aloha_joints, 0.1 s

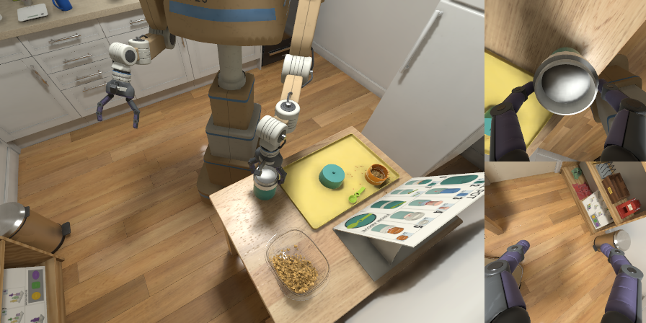R joints -15 5 -2 125 20 -71 56, 380 -340 208, 61 -13 -78, 19 -93 31, 106, tips 0 -62 146, 0 61 147. L joints 26 -1 -2 66 -25 -91 103, 437 237 108, 1 1 -100, -24 -97 -1, 87, tips 0 53 146, 0 -50 147. Torso joints 652. Base. Camera 871 262 805, -56 -15 -82, -23 97 -2
[0.446, -0.017, -0.027, 1.156, -0.436, -1.594, 1.794, 0.69, 0.000, 0.053, 0.146, 0.000, -0.050, 0.147, -0.253, 0.079, -0.033, 2.176, 0.353, -1.245, 0.974, 0.84, 0.000, -0.062, 0.146, 0.000, 0.061, 0.147, 0.652, 0.000, 0.000, 0.000]

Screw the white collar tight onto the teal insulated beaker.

[0.450, -0.011, -0.039, 1.129, -0.429, -1.570, 1.793, 0.54, 0.000, 0.018, 0.141, 0.000, 0.001, 0.134, -0.252, 0.079, -0.034, 2.175, 0.353, -1.246, 0.974, 0.84, 0.000, -0.061, 0.146, 0.000, 0.061, 0.147, 0.652, 0.000, 0.000, 0.000]
